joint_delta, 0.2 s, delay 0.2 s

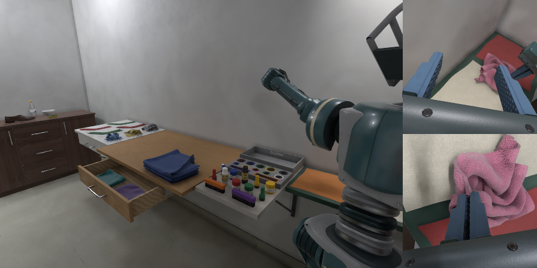R joints 76 15 -92 97 -118 78 -30, 452 32 919, 25 12 -96, 87 41 27, 3. L joints 13 120 -37 134 73 15 -158, 419 289 1120, 76 -54 -36, -58 -81 0, 66. Torso joints 443. Base. Camera -654 -267 1403, 38 88 -29, 92 -40 -1

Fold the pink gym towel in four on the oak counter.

R545511535504522514481501
